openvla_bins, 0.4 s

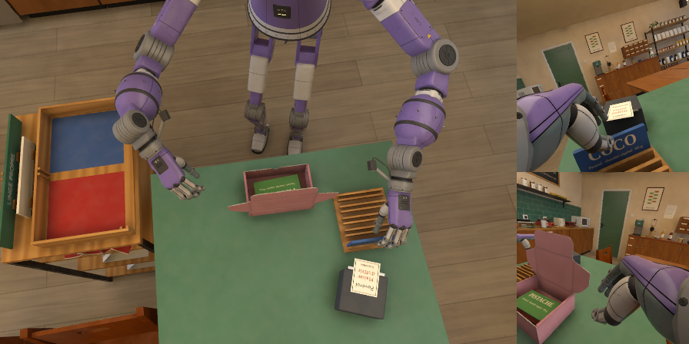R -165 26 1048, 56 33 76, 29 78 -56, 30, tips 15 24 125, 21 69 125, 4 69 125, -12 70 122. L 332 175 1056, -25 74 63, -12 -67 74, 28, tips 15 -25 125, 21 -68 125, 4 -68 126, -12 -69 121. Base. Camera 2005, -2 -34 -94

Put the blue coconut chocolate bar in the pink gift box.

128 128 128 128 128 128 78 128 128 128 128 128 128 128 128 128 128 128 128 129 129 128 128 128 128 75 128 128 128 128 128 128 128 128 128 128 128 128 128 128 128
